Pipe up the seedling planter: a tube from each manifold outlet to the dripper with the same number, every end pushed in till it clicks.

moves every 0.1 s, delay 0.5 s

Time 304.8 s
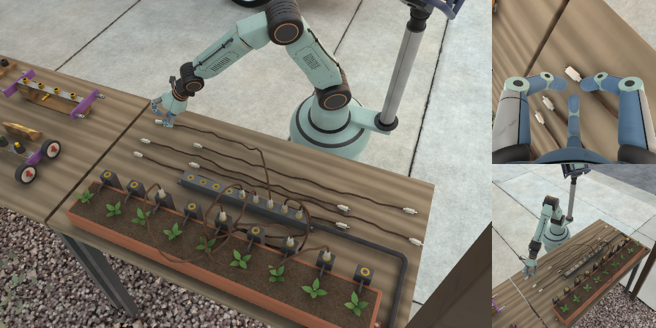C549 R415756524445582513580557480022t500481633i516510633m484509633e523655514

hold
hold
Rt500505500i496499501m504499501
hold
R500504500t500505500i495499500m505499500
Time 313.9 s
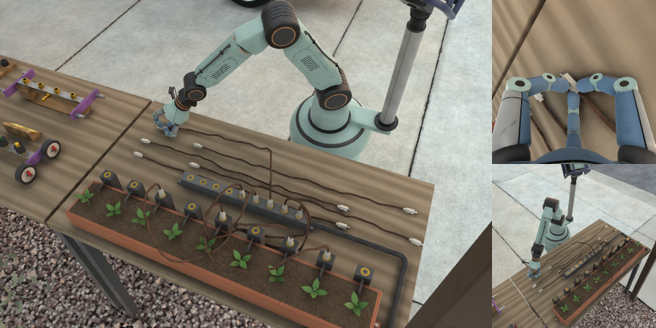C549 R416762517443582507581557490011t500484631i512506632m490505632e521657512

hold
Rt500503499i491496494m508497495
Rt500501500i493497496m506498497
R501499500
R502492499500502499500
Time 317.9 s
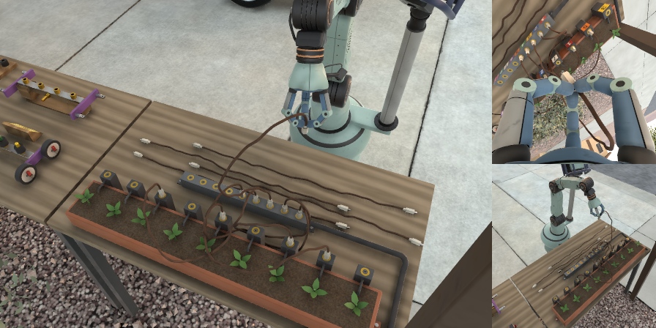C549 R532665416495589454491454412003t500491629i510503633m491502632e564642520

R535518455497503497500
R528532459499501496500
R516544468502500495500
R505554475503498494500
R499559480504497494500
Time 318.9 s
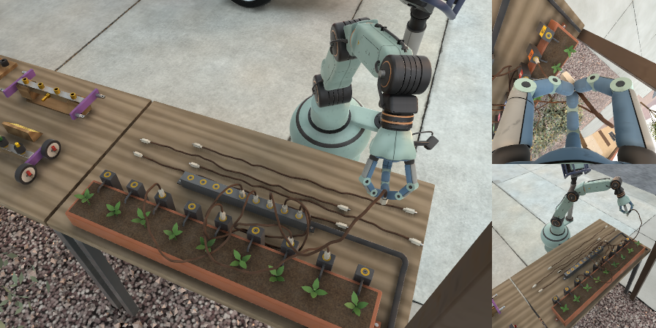C549 R567677371495585448474448418003t500491629i510503633m491502633e566654485

R498538491
R499532493501499499500
R499524495
R499518496
R500508498
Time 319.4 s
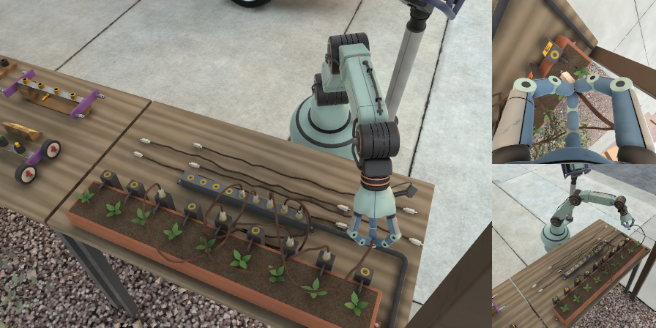C549 R566708362507589456474459413003t500491629i510503633m491502633e563660477

hold
hold
hold
hold
R502506502
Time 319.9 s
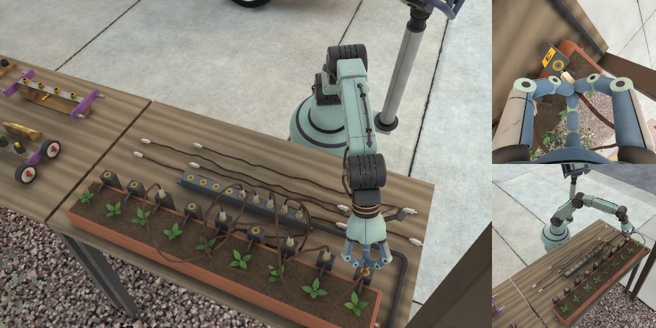C549 R565725358510590457474461412003t500491629i510503633m491502633e562664472

R503511503t500502500i490497494m510497494
R501510501
R498508498
R497507496i489496493m511497493
R498507497t500502499
R501505501502499505500
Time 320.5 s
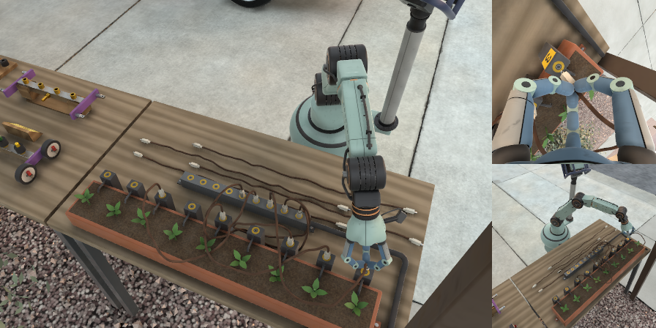C549 R565726359510590457474461412003t500491629i510503633m491502633e562664472

R505503505503498511500
R507504507504498513500t500500501i493498496m507498496
R507504508504498512500i492497495m508498495
R505504505503498508500m509497494
Rt500501499i490496494m510496493
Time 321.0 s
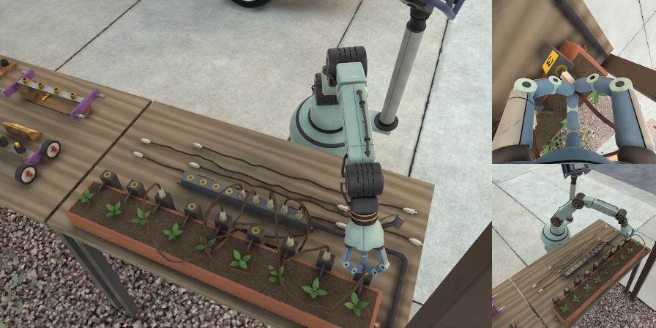C549 R565731358510590457474461412003t500491630i510503633m491503633e562664471

Rt500502499m511496493
Ri489496493m512496493
Rt500502499
hold
hold
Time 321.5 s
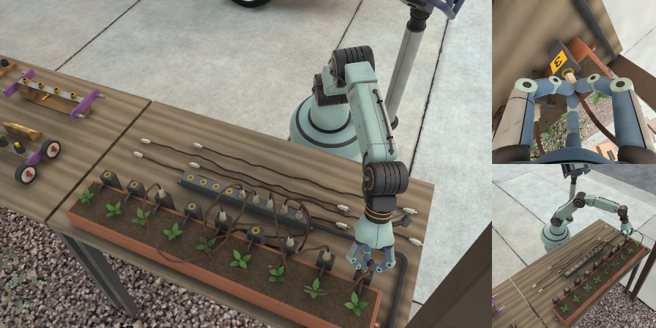C549 R567731361494593462484462409004t500491630i510504633m490503633e566665470

hold
hold
hold
R501506501t500505497i485493490m515494489
R501508501t500506496i483492488m517493487
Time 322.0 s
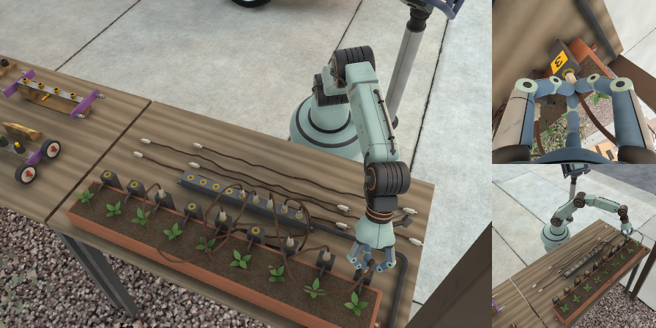C549 R567731361494593463485462409003t500492630i510504633m490503633e566665470

R501509501t500506496i483492487m518492486
R501510501t500506496
R501512501
R501513501
R501515501i482491487
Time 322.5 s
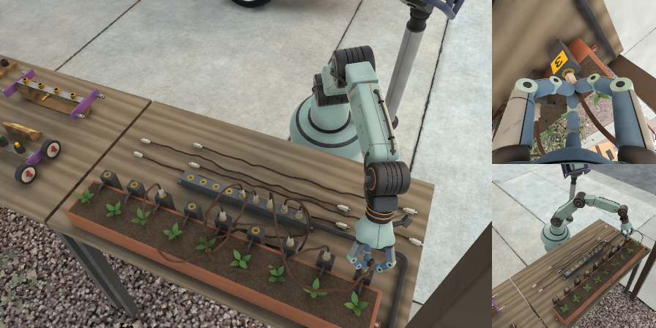C549 R567731361494593463485462409003t500492630i510504633m490503633e566665470

R501516500t500506496
R501517500
R500515500
R500516500
hold
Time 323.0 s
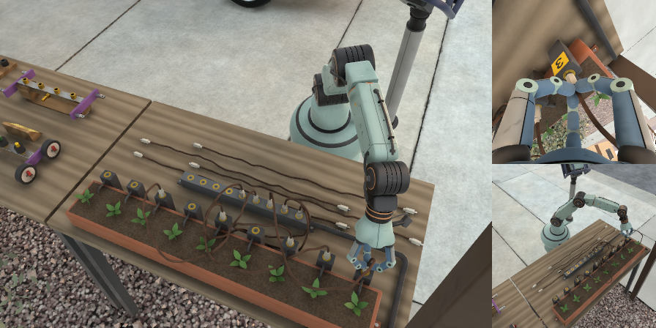C549 R567731361494592462485461409003t500493629i510505633m490504633e566664471

hold
R500508500t500504497i484492488m516492488
R500501500t500497501i492497494m508497494
R500498500t500490503i503503498m497503498
R500496501t500488504i506505500m493506500
R500494502t500490503i507506500m492507500
R501495503m494504501
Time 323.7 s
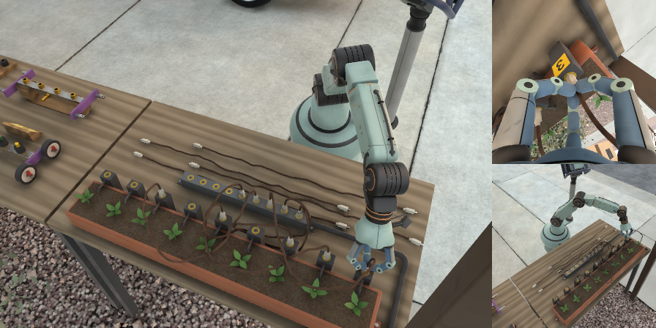C549 R568733361494592461485461409003t500494629i510505633m490504633e566664471

R501497504i502502500m498501500
R501497506
hold
Ri500499500
hold
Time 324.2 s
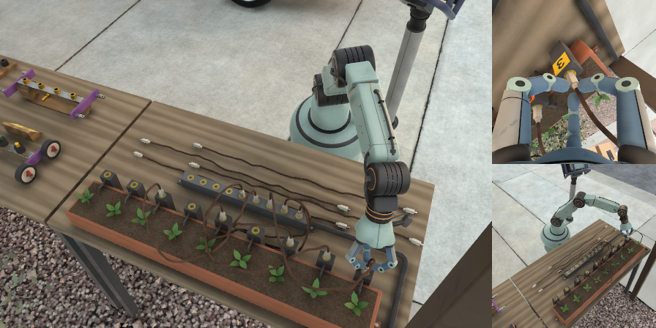C549 R567731361494593463485463409018t500482633i514508632m485508632e566664471

hold
R500492504
R501482509
R500473514501499500500
R497470518503497500500
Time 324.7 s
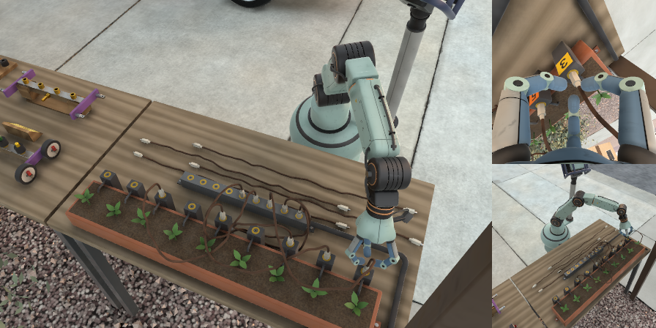C549 R568730363494593463485463408023t500480633i517510632m483509632e566663473

R486473528506494500500
R473479537508491499500
R464488541509489499500
R459497542510488500500
R457502543511488501500
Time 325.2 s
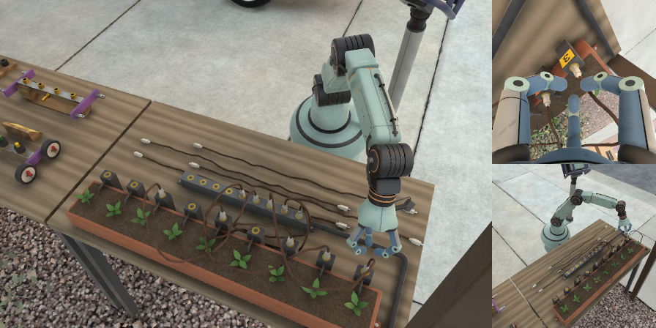C549 R568721368495593464486464408023t500480633i517509632m483509632e566660476

R457503542511488501500
R456503541511488502500
R455504542511488502500
R456505543510488503500
R456504542510488503500
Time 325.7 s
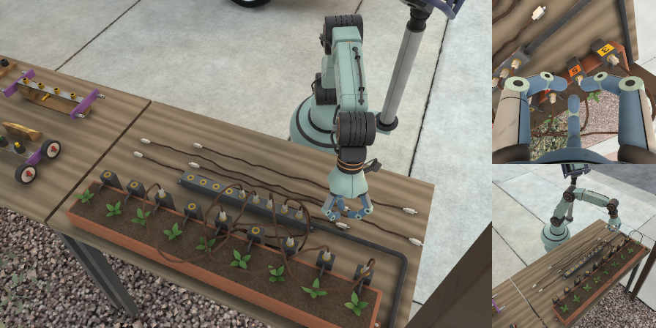C549 R552714390501598478504478403023t500480633i517509632m483509632e561652489

R457505541510488504500
R456507542511488505500
R457508542510489505500
R457508542510488505500
R456509542510488506500
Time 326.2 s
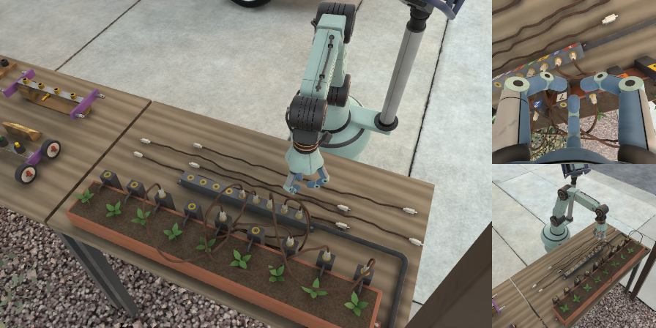C549 R529716415501600496527496404023t500480633i517509632m483509632e557648498

R457511541509488506500
R458512541509488506500
R456512543509488507500
R456511542508488508500
R457512542508487508500
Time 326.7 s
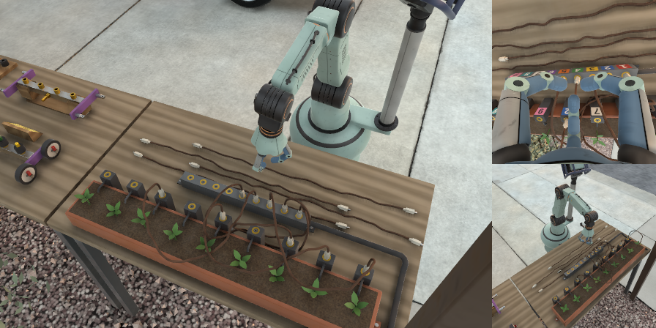C549 R506719439493599514547516413023t500480633i517509632m483509632e555646504

R457513543508487508500
R459513541507488508500
R460517539506488508500
R463522536506489508500
R471527527505490508500
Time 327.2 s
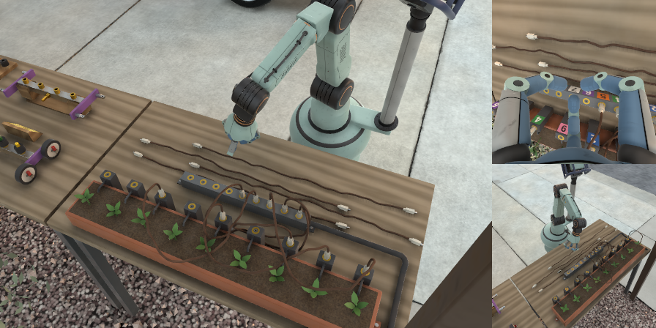C549 R483725463477594525562534430023t500480633i517509632m483509632e555645508

R479532518504491507500
R487532510503493505500
R493528504502495504500
R496521502
R498514501500499502500
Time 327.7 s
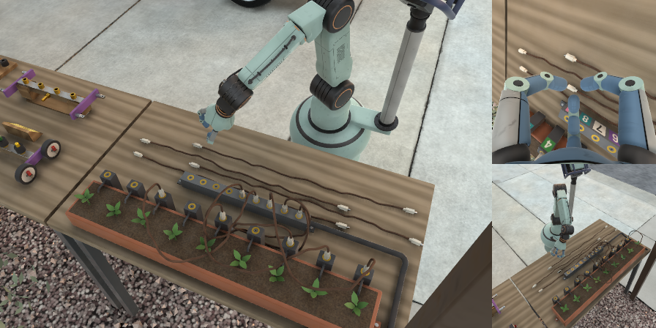C549 R462735485460587530570550449023t500480633i517509632m483509632e554645510

R499507501500499501500
hold
hold
hold
R497505502500498500500
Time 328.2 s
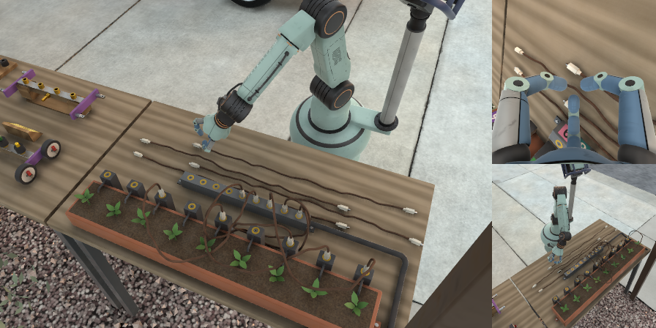C549 R457749489451582529571557458023t500480633i517509632m483509632e549647507

R493510504500496500500
R490513506500494500500
R488515507500493500500
R489515506500495500500
R491514504500497500500
R495510502
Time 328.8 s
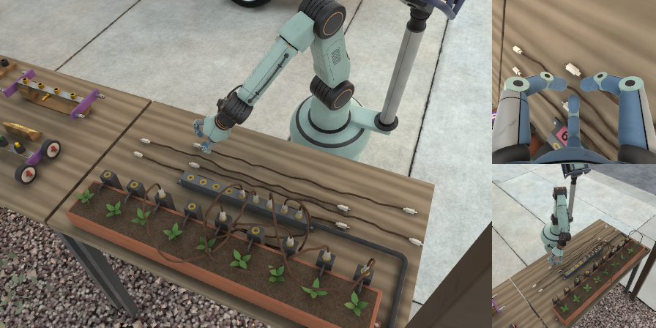C549 R456751490450582528571557459023t500480633i517509632m483509632e548647506

R499507501
R500504500
hold
hold
Rt500505500i496498501m504498501
